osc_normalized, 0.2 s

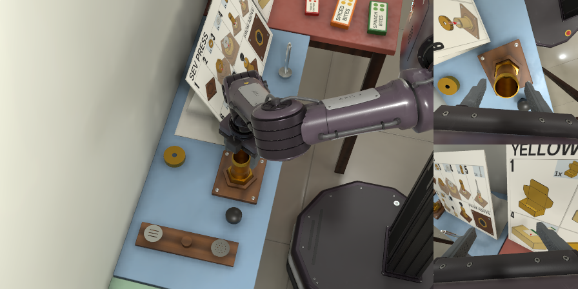R 462 -483 207, 54 54 -65, 52 -82 -25, 110. L 443 132 117, 0 -2 -100, -89 46 -1, 69. Camera 329 955 1500, 11 -52 -85, -97 -22 1

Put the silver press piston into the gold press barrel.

[0.000, 0.000, 0.000, 0.000, 0.000, 0.000, -1.00, -0.026, -0.112, 0.138, -0.058, -0.035, 0.093, -0.18]
